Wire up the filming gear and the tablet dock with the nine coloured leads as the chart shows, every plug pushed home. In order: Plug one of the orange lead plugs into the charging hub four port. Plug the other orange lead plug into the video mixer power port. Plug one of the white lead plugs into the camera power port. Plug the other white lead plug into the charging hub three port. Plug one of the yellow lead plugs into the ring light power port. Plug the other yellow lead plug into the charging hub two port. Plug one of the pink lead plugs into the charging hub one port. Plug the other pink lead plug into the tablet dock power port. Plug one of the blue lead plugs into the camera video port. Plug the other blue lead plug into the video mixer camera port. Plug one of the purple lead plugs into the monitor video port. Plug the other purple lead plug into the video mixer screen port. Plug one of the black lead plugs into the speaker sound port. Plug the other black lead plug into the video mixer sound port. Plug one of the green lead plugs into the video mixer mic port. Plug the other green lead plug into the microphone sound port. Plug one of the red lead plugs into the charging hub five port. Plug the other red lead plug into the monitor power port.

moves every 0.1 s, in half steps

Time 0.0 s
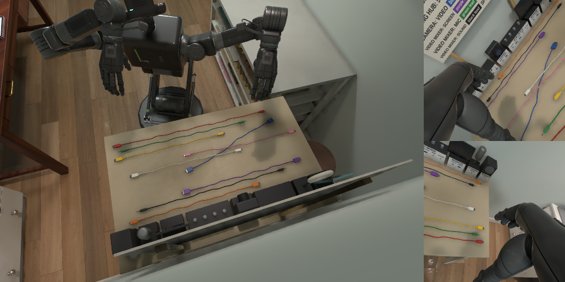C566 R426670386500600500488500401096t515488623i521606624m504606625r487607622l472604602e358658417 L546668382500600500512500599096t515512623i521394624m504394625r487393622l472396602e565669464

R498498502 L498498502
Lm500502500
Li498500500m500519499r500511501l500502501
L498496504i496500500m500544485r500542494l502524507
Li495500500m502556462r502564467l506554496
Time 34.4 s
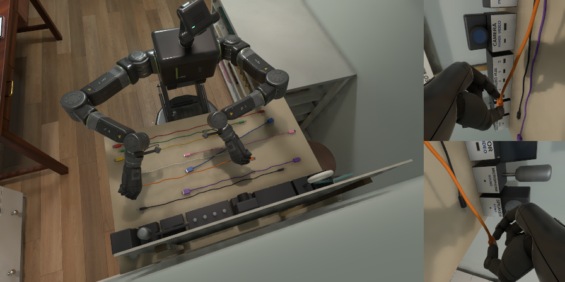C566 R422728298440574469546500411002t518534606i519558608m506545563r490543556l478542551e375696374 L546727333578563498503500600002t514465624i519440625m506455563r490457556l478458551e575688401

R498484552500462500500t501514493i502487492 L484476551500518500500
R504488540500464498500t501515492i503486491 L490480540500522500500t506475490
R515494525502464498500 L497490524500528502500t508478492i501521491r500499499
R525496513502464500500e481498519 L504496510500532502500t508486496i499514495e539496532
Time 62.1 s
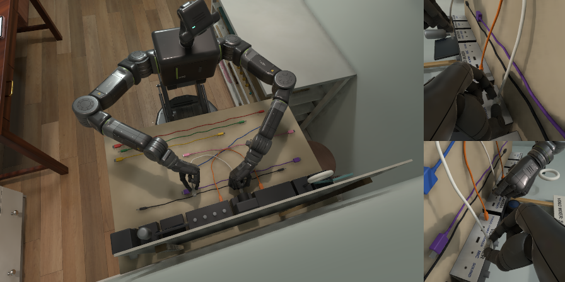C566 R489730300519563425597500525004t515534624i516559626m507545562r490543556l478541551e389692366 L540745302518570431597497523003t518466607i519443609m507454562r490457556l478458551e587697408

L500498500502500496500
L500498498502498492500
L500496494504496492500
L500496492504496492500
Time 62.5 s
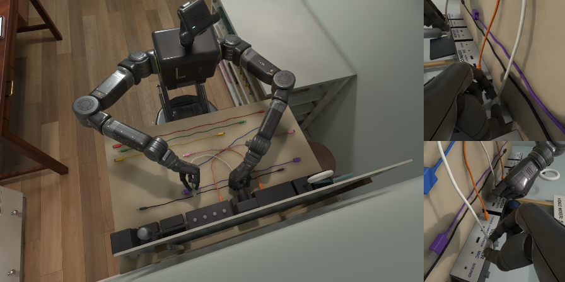C566 R489730300519563425597500525004t515534624i516559626m507545562r490543556l478541551e389692366 L540745301522570432597493524003t518466607i519443609m507454562r490457556l478458551e586695407

L500496494
L504498496500498498500
L504498496
L504498494
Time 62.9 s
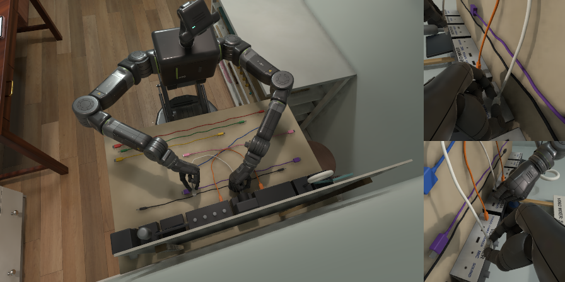C566 R489730300519563425597500525004t515534624i516559626m507545562r490543556l478541551e389692366 L540745299524571433596490525003t518466607i519443608m507454562r490457556l478458551e584695405

Lt501491495i501509495
L504498496t501489494i501510494
Lt501488494i502511494
Lt501486493i503513493
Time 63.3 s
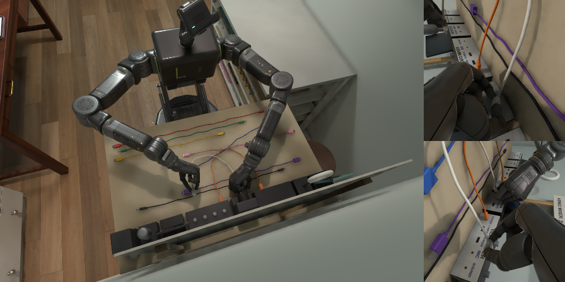C566 R489730300519563425597500525004t515534624i516559626m507545562r490543556l478541551e389692366 L540745299524571434596490525003t519466606i519443608m507454562r490457556l478458551e583695405

Lt500485492i502514492
Lt501485492i501515491
hold
hold
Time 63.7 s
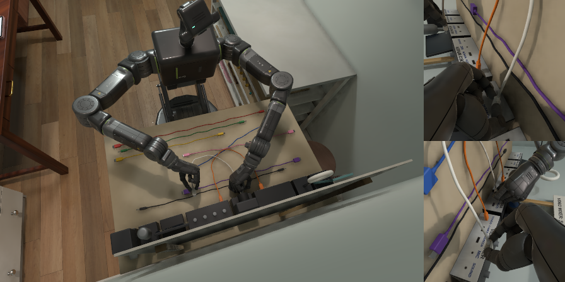C566 R489730300519563425597500525004t515534624i516559626m507545562r490543556l478541551e389692366 L540745299524571434596490525003t519466606i518443608m507454562r490457556l478458551e583695405

hold
Lt501482490i504517489
L504498496t501480488i504519487
L504498496500500500500
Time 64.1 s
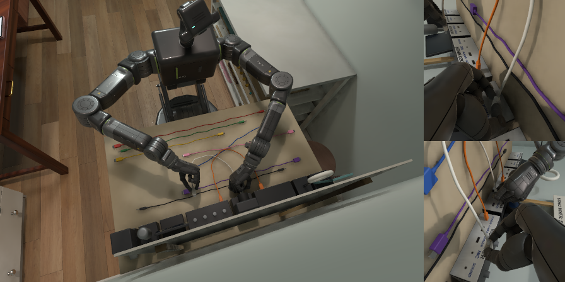C566 R489730300519563425597500525004t515534624i516559626m507545562r490543556l478541551e389692366 L540745299524571434596490525002t519466606i519443608m507454562r490457556l478458551e583695405

L506496494
hold
L506498496500500500500
L506498496
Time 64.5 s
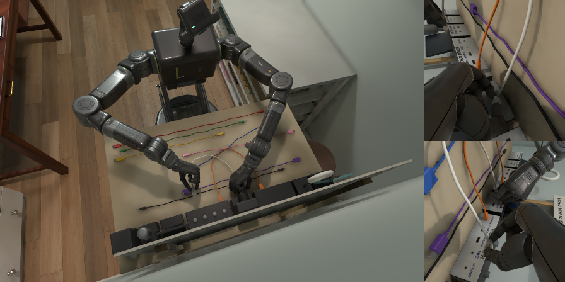C566 R489730300519563425597500525004t515534624i516559626m507545562r490543556l478541551e389692366 L540745298524571434596490524002t519466606i519443608m507454562r490457556l478458551e583696405

hold
L506498494
hold
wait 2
L508498494498500502500
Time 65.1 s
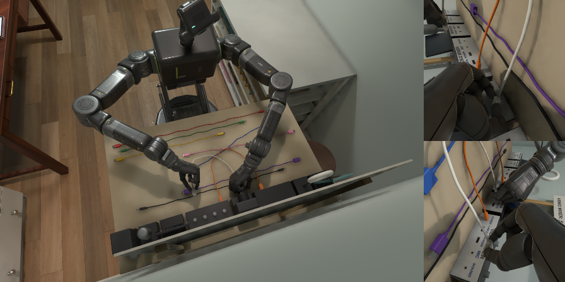C566 R489730300519563425597500525004t515534624i516559626m507545562r490543556l478541551e389692366 L540745298524571434596490524002t519466606i519443608m507454562r490457556l478458551e583696404

L508498492
L510498492498502502500
hold
Rt501515495 L510500492494504500500
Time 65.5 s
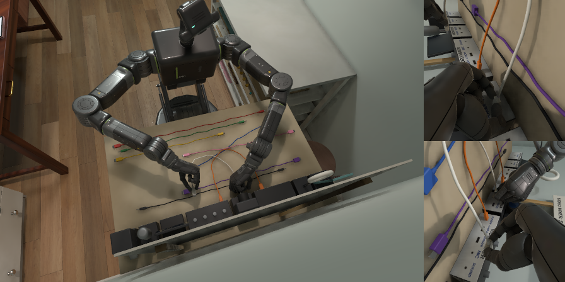C566 R489730300519563425597500525004t515534624i516559626m507545562r490543556l478541551e389692366 L540744298522571433597491523002t519466606i519443608m507454562r490457556l478458551e583697405

L512500492492508500500
L512498492496508500500
L512498490504506500500
L510496490508500502500
